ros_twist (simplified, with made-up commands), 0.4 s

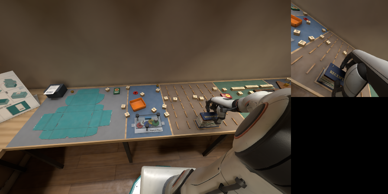R 457 -248 857, -1 2 -100, 100 9 -1, 30, tips 23 32 157, 23 101 157, 9 64 89, -14 61 79, -31 59 72. Base. Camera 23 158 1433, 72 2 -69, 3 -100 0

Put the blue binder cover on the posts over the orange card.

twist: {linear: {x: 0.001, y: 0.000, z: -0.016}, angular: {x: 0.00, y: -0.02, z: 0.00}}
gripper: {position: 0.014}
thumb: {thumb_x: 0.000, thumb_y: 0.000, thumb_z: 0.000}
index: {index_x: 0.000, index_y: 0.000, index_z: 0.000}
middle: {middle_x: 0.000, middle_y: 0.000, middle_z: 0.000}
ring: {ring_x: 0.000, ring_y: 0.000, ring_z: 0.000}
little: {little_x: 0.000, little_y: 0.000, little_z: 0.000}
cmd_vel: {linear: {x: 0.000, y: 0.000}, angular: {z: 0.000}}
